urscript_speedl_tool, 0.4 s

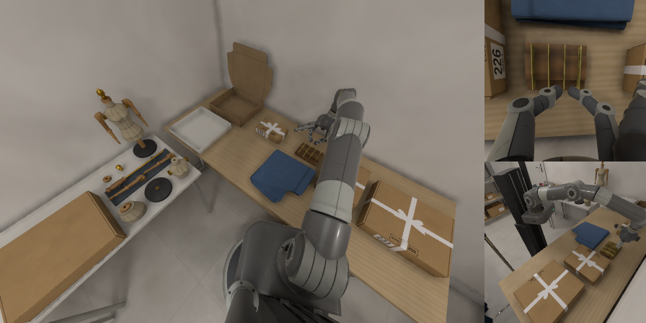R 443 756 658, -23 96 -15, -75 -7 65, 9, tips 0 -17 176, 30 125 157, 0 15 178, -30 125 157. Base. Camera 836, 0 83 55, 100 0 0

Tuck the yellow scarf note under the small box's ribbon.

speedl(in_tool([-0.017, -0.004, 0.066, 0.00, 0.00, 0.00]), a=5)
rq_move(240)
set_thumb([0.000, 0.000, 0.000])
set_index([0.000, 0.000, 0.000])
set_middle([0.000, 0.000, 0.000])
set_ring([0.000, 0.000, 0.000])
set_base([0.000, 0.000, 0.000])
